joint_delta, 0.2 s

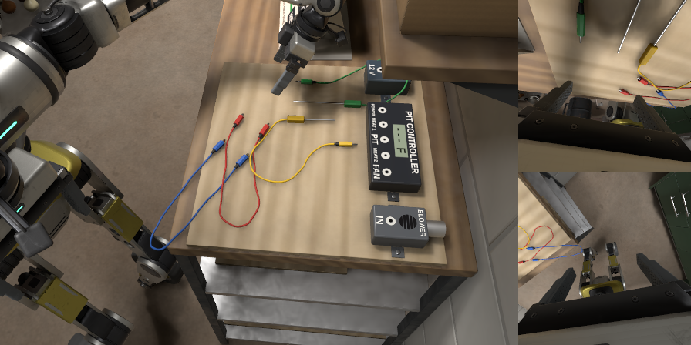R joints 138 34 -98 107 -47 97 -107, 324 -107 1193, 0 0 -100, 0 -100 0, 110. L joints 99 76 -108 71 110 -108 18, 340 495 954, -40 -28 -87, 39 -91 11, 110. Torso joints 410. Base. Camera 667 -175 1667, -28 48 -83, 89 45 -4

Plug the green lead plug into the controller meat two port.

R500500501500500500500500 L553479442486494487497500 B500500500
